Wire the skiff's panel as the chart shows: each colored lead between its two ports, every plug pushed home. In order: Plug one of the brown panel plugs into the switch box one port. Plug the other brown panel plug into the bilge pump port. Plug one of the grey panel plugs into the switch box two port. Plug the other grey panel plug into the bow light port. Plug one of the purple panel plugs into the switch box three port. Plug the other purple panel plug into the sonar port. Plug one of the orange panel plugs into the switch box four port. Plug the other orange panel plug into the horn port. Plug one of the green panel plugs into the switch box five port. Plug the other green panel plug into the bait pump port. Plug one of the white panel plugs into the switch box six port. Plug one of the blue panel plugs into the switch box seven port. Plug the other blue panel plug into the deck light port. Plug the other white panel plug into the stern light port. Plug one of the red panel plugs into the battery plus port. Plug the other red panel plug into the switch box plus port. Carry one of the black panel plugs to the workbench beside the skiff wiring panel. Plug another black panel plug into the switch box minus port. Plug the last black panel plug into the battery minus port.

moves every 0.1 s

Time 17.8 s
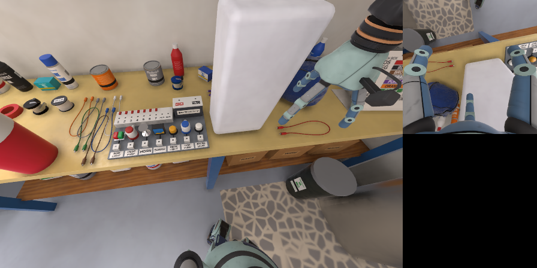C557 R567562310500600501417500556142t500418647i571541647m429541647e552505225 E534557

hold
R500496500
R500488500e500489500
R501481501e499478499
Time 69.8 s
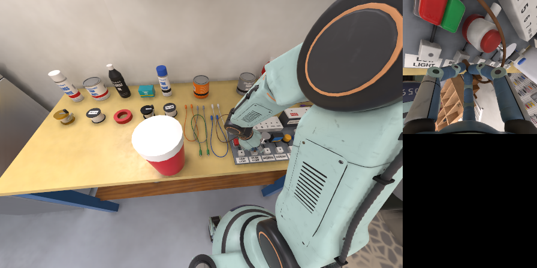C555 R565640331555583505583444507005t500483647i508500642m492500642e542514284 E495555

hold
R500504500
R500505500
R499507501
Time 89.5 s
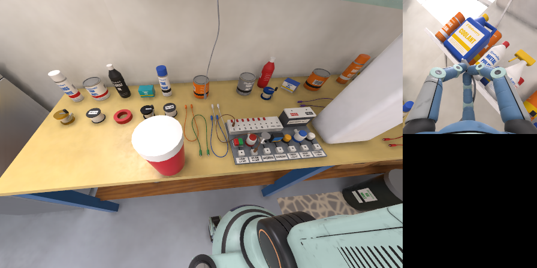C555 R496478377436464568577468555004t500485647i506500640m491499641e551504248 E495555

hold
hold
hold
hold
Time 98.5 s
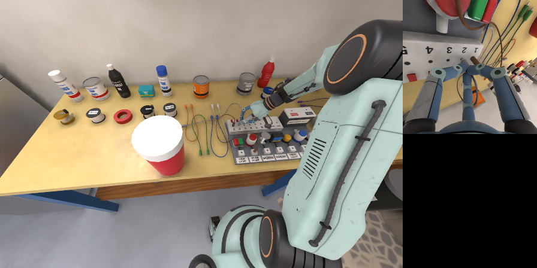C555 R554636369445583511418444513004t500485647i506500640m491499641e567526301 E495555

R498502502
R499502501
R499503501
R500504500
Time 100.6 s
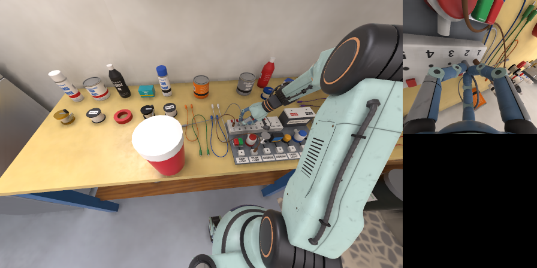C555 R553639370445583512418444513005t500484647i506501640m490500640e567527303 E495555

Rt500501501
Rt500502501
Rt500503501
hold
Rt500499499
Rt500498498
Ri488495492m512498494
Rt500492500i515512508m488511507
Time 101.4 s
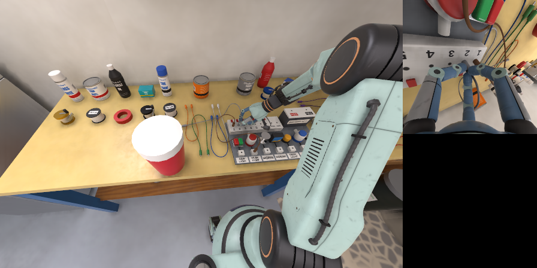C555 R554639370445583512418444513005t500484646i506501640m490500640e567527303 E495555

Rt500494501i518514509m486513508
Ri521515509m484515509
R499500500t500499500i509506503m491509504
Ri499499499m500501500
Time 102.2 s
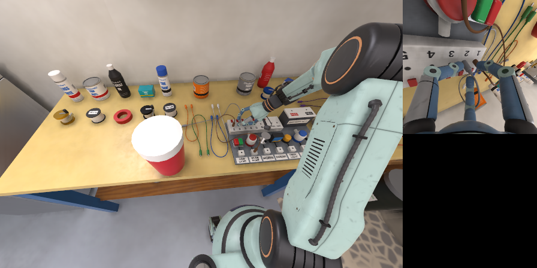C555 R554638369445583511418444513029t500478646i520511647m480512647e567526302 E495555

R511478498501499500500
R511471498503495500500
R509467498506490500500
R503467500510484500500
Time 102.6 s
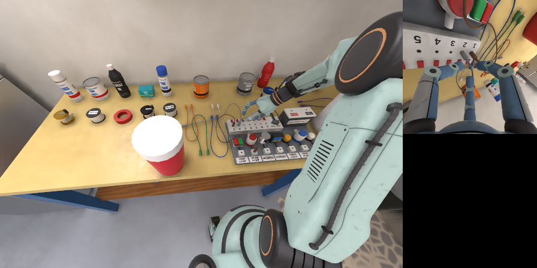C555 R558626368445583511417444504028t500478646i520511647m481511647e568522296 E495555

R496469501513478500500
R488472503515474501500
R481475504517472501500
R476480504518472501500
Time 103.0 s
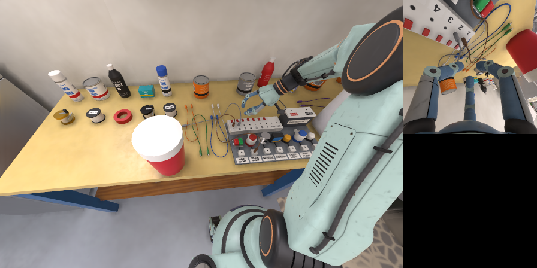C555 R554613369441580508424448462028t500478646i520511647m481511647e565519293 E495555

R472484505518473501500
R470489506518473502500
R469494506518473502500
R468498506519473502500
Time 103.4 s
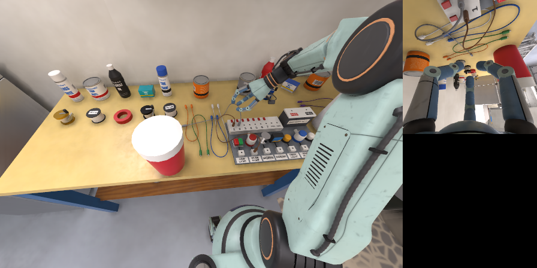C555 R541608371437578505449463422028t500478646i520511647m481511647e561519293 E495555

R467500506520474503500
R467503506520474503500
R469506506520475503500
R469508506521475503500
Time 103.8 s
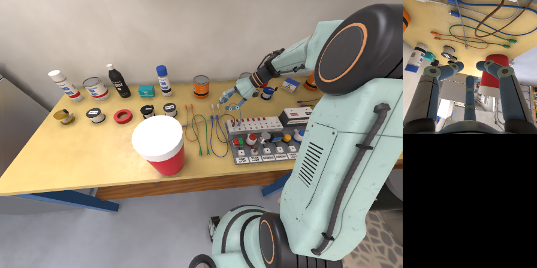C555 R526609374433575502485489402028t500478646i520511647m481511647e557521297 E495555

R469510506521475503500
R469512506521475503500
R470514506521475504500
R471516505521476504500
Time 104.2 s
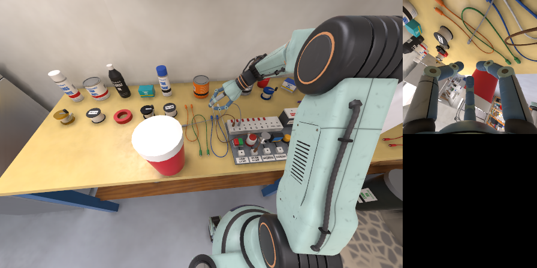C555 R513614376430571498523521405028t500478646i520511647m481511647e553525302 E495555

R473518505522476504500
R474520505523476505500
R475522504523476505500
R477524504523477505500
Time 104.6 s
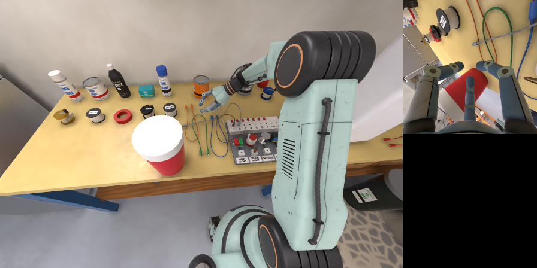C555 R501622378427568495552551431028t500478646i520511647m481511647e549531309 E495555

R480525504523477505500
R483527503523478506500
R485530503523478506500
R489529503522479505500
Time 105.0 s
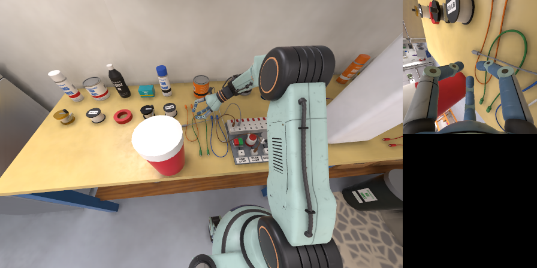C555 R493634380424564493564572473028t500478646i520511647m481511647e545540317 E495555

R492527501520481505500
R496520500516487504500
R498514500511491503500
R499507500505495502500
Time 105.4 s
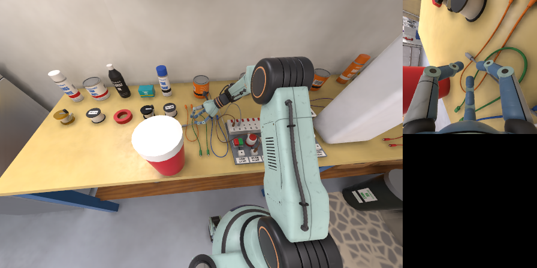C555 R490643380422562491562579506028t500478646i520511647m481511647e544547321 E495555

hold
hold
hold
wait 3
R499497500501499497500
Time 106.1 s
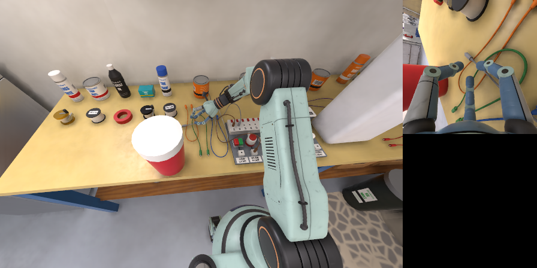C555 R490644380422561490561579507028t500478646i520511647m481511647e544547322 E495555

R496494500502499495500
R491492498502498491500
R488491498502496487500
R486491498503496486500
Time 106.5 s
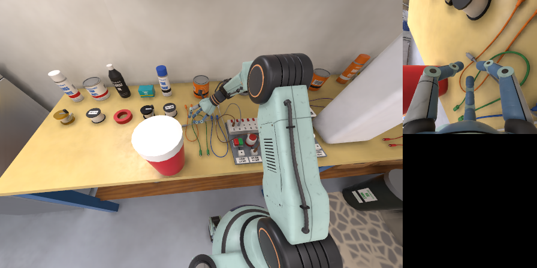C555 R487641380431571489570570512028t500478646i520511647m481511647e540543318 E495555

R486493498503496487500
R489497498502497490500
R492500500501498493500
R496500500501499496500
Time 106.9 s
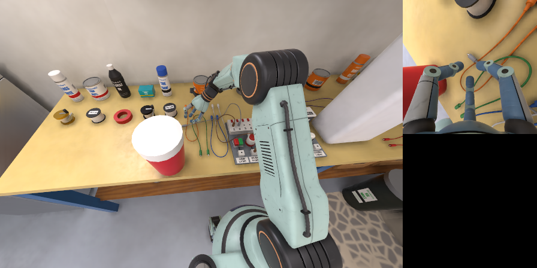C555 R483640379443581489579558517028t500478646i520511647m481511647e535541316 E495555

hold
hold
hold
hold
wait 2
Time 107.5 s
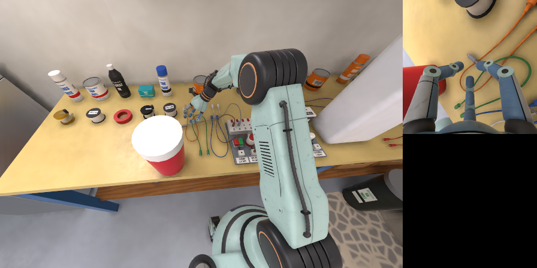C555 R482640379444582489580557518028t500478646i520511647m481511647e534540315 E495555

R497504499
R492507498
R487511498499500500500
R483515497
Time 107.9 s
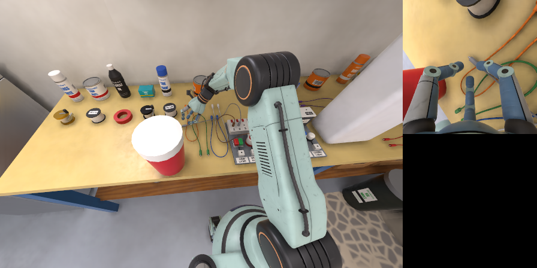C555 R478643378444582489580557517028t500478646i520511647m481511647e533542316 E495555

R483518497500499500500
R485518497500499501500
R490517498
R495516499500500500500
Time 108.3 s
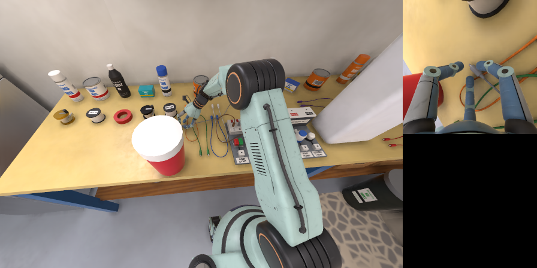C555 R473651377444582488580558518028t500478646i520511647m481511647e529547318 E495555

R498512500
R499509500
R500506500
R500506499
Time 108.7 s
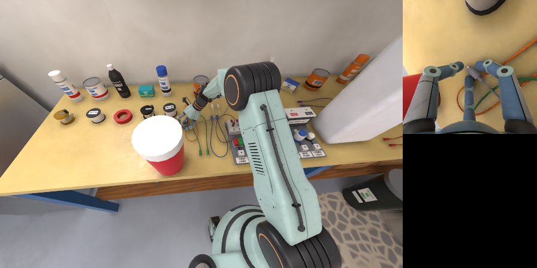C555 R472654377444582488580558518026t500478646i519508646m481508646e528549320 E495555

R499506499i500503501m500503501
Rm499505501
Ri500506501
Ri500506502m499507502
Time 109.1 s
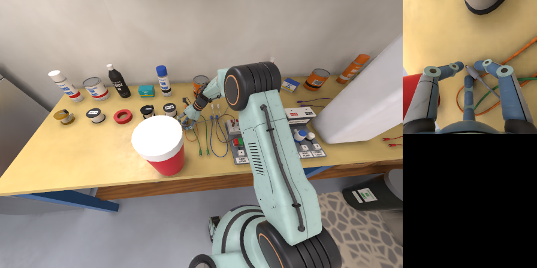C555 R473654377444582488580558518025t500478646i519507645m481507645e528549320 E495555

Ri491498501m509498501
Ri486495495m514495495
Ri487496495m513496495
Ri494501498m506500498
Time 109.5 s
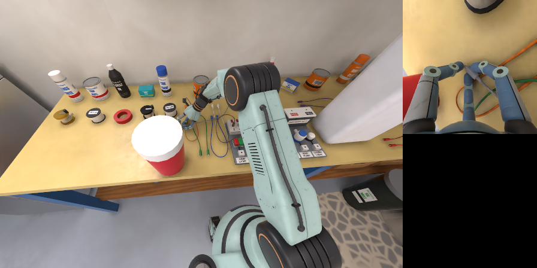C555 R472655377444582488580558518016t500478646i513503644m488503644e528549320 E495555

Ri495504500m505503499
Rm505503500
Ri496504500
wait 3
R500501500
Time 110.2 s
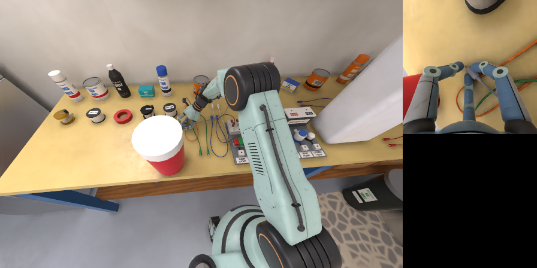C555 R472655377444582488580558518016t500478646i513504645m487504645e528549320 E495555

R500499500
R500495500
R499491500
R496486500i493499498m507498498
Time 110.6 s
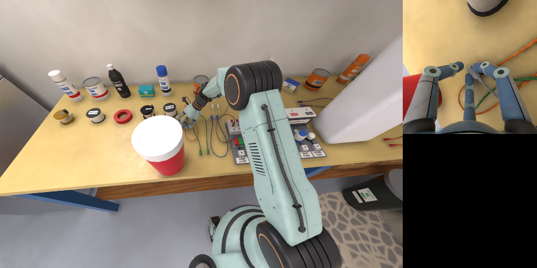C555 R472652377444582488580558518018t500478646i514507646m488506646e528548319 E495555

R492484499500501500500i491496497m509497497
R486489497500503500500i490496497m510497497
R480496497500503500500i489496496
R478505497500503500500i488497496m510499496
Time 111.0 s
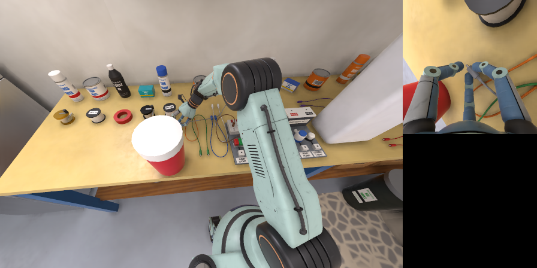C555 R465648376443582490580558515016t500478646i513506647m488504646e526546317 E495555

R480512497500503500500m510499496
R487513498500502500500
R494511499
R499508500
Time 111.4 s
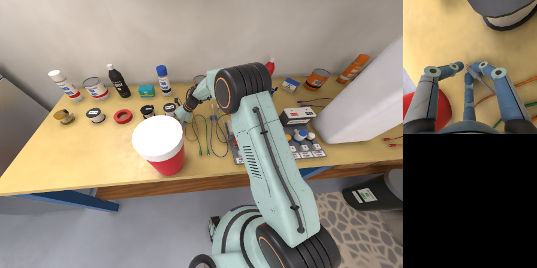C555 R460654375443582491581557513016t500478646i513505647m488504646e522549317 E495555

R500504500
R500502500500501500500
hold
hold
Ri491499497m508499497
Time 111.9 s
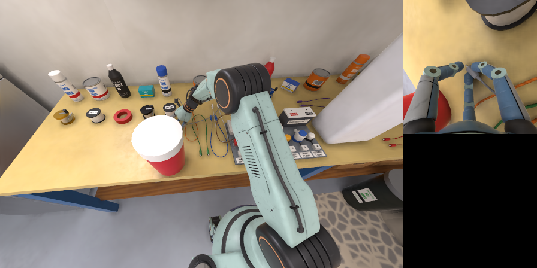C555 R460654375443582492581558512016t500478646i513505647m488504646e522549318 E495555

Ri497500499m503500499
Rt500499500i501501500m499501500
Rt500496500i503502500m497502500
R500499500t500497500i504503500m497502500
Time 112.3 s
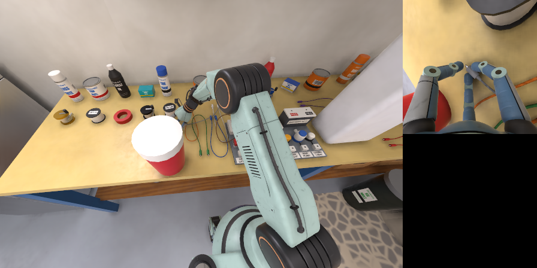C555 R460654375443582492581558512018t500477646i513504647m486504647e522549318 E495555

R500497500t500501500
R500493500t500503500
R500489500500500501500i504504500m496504500
R503484501500500502500m497505500
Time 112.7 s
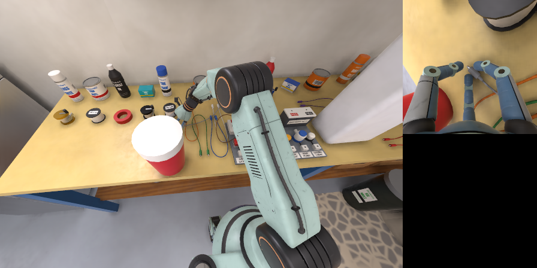C555 R460651375443582492581558513023t500478646i517507647m484506647e523547317 E495555

R509481502499500504500
R519482504499500508500i501502500
R529486505498499512500
R535493505497499514500
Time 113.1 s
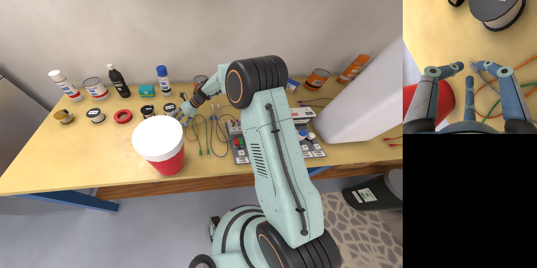C555 R468644377434574490574567512027t500478646i520511647m481510647e530544317 E495555

R535498506497500515500
R527503505498500512500
R517505503499500508500
R507504501
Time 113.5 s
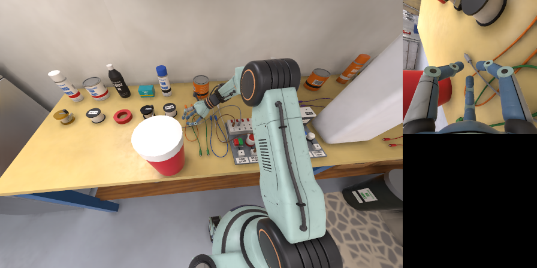C555 R479644379422562489561579510028t500478646i519511647m481511647e538548321 E495555

hold
hold
hold
hold
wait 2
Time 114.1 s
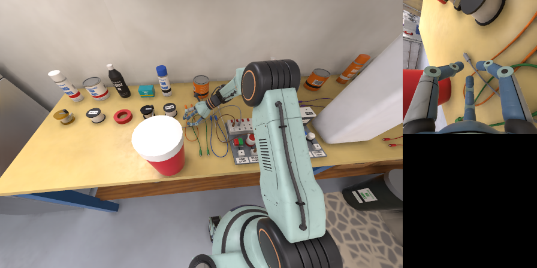C555 R480644379422561488560579510028t500478646i519511647m481511647e539548322 E495555

R496501498500501500500
R491503496500503500500
R485506493500505500500
R481509490500506500500
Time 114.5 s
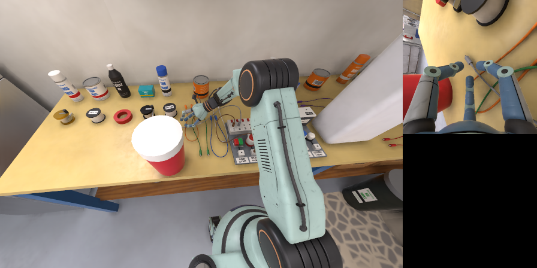C555 R475646377421561492561579507028t500478646i519511647m481511647e537547321 E495555

R480510490500506500500
R482512492500505499500
R488514495500503499500
R493515497500502500500
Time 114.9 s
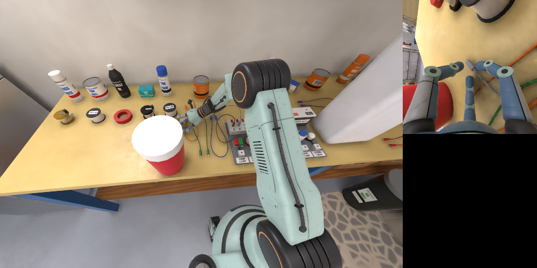C555 R468652374421562497562579503028t500478646i519511647m481511647e533547320 E495555

R497513499
R499509500
R500507500i500502500
R500507500m500504500
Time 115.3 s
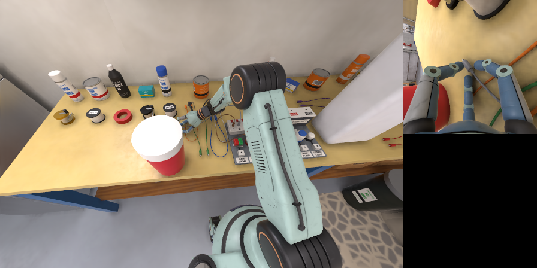C555 R468654374421561498561579502025t500478646i519506646m481506646e531549321 E495555

Ri500505501m500505501
Ri501506501m499506501
Ri501507502m499507502
Ri501508502m499508502
Rt500505500i490500501m510500501
Ri485497495m515497495
Rt500504500i486497495m514497495
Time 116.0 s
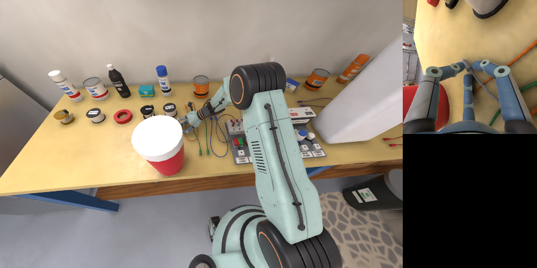C555 R468655374421561498561579502014t500482646i514503645m487503645e532550321 E495555

Ri494500498m506499498
Ri497503501m503503501
Ri495503500m505503500
Ri496503500m504503500
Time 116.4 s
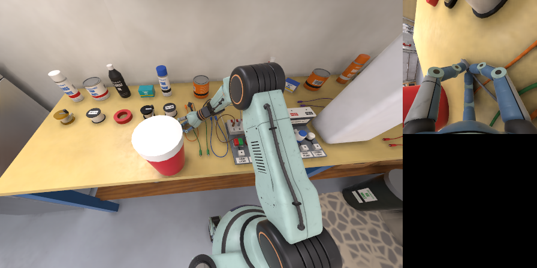C555 R468655374421561498561579502008t500483646i509503644m491503644e532550321 E495555

hold
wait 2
Rt500502500i484493489m516493489
hold
hold
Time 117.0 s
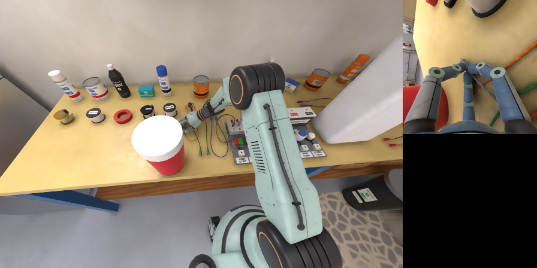C555 R468656374421561498561579502006t500483647i508500642m492500642e532550321 E495555

Rt500502500i485497491m515497491
Rt500504500i485498492m515498492
Rt500505499
Rt500506498
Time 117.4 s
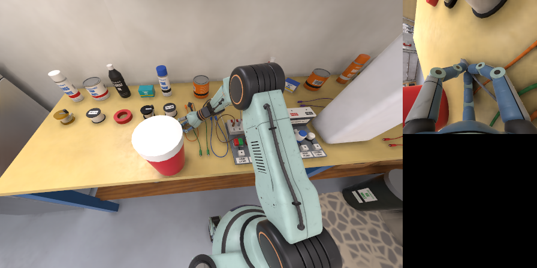C555 R468655374421561498561579502005t500484648i508500643m492500643e532550321 E495555

hold
hold
R500499500
R500497500
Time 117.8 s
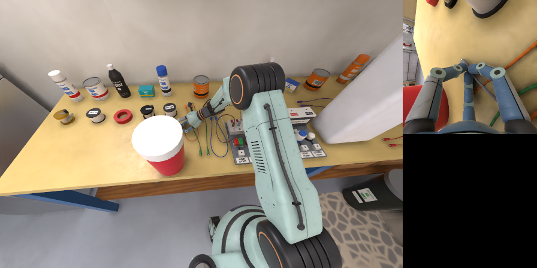C555 R468655374421561498561579502005t500485647i508501643m492501643e532550321 E495555

R500493500
R500489500
R499484500498502503500t500497500
R499480499494505507500t500495500
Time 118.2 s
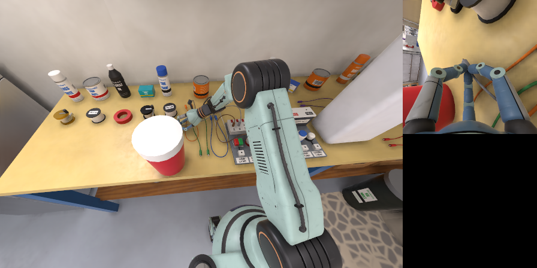C555 R468649374419559498559581499004t500485647i508500643m492501643e532547320 E495555

R500478499490510512500t500494500
R500478499487514516500t500498500
R501477501485517519500t500501500
R503477504484519521500t500503500
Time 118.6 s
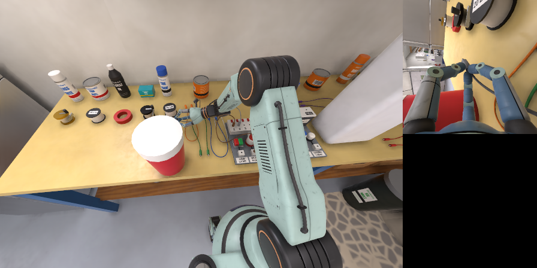C555 R468639374408538508534589471006t500482647i508500643m492500643e536545319 E495555

R505477507483520522500
R507478509484520522500
R510479511485521522500
R512480512485522522500
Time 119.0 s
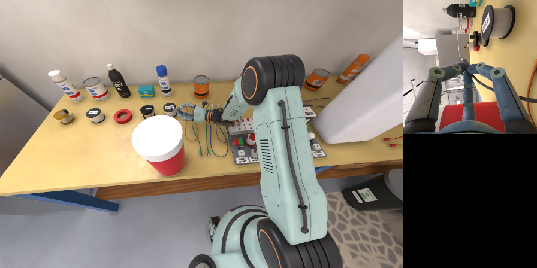C555 R471628379406511531492584446005t500484647i508500643m492500643e538545319 E495555

R515481513485522522500
R517483512485522521500
R519485510485522521500
R520486509486522522500
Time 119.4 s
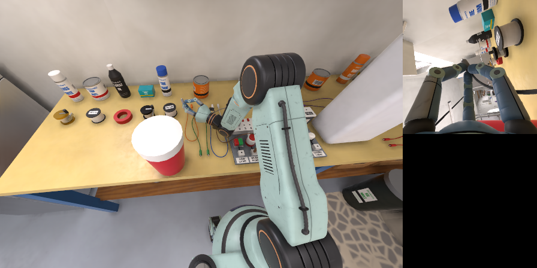C555 R480620385420493560449561439005t500484647i508500643m492500643e537543318 E495555

R521487506487522522500
R522487503486522522500
R522488499487522522500
R523488496488523523500
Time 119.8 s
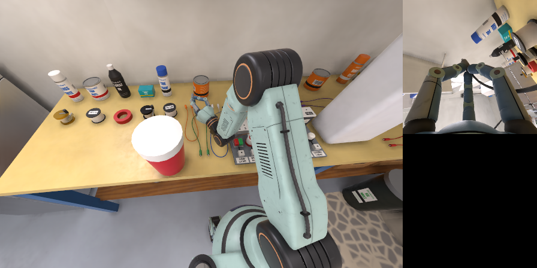C555 R491615386448486584416527452005t500484647i508500643m492500643e532540314 E495555

R523488492489522524500
R524486489490522525500
R525486486491522525500
R527485483492523526500
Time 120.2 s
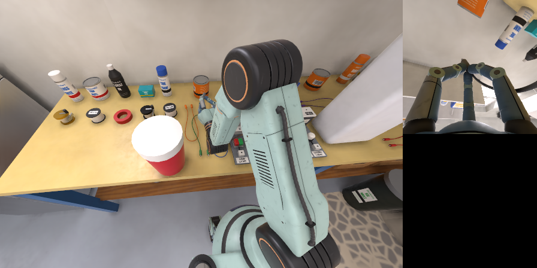C555 R503609381483486598403487481005t500484647i508500642m492500643e524534306 E495555

R528487482494523526500
R530488481495523525500
R532491479496523525500
R533494478497523526500
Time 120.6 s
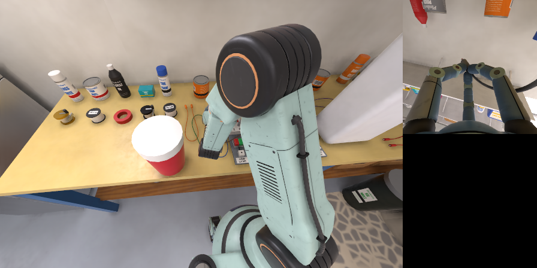C555 R518605372520494598414451514005t500484647i508500642m492500643e521526295 E495555

R533497477498524526500
R533501477498524525500
R533505475498524525500
R532508474498525524500
